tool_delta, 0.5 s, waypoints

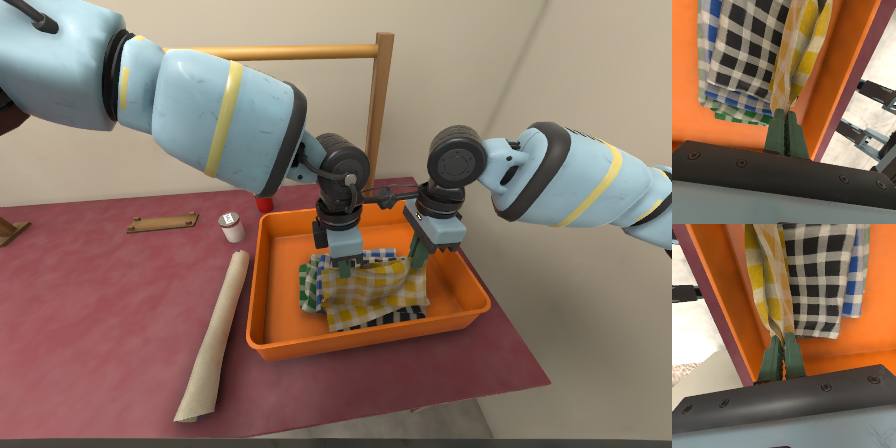R 156 359 263, -4 99 -12, -16 11 98, 6. L 15 359 240, 7 99 -11, 15 -12 -98, 3. Base. Head 0 45. Camera 1316, 0 70 71, 100 0 0

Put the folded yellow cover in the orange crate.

R496575567521499501499 L498426567478500499497
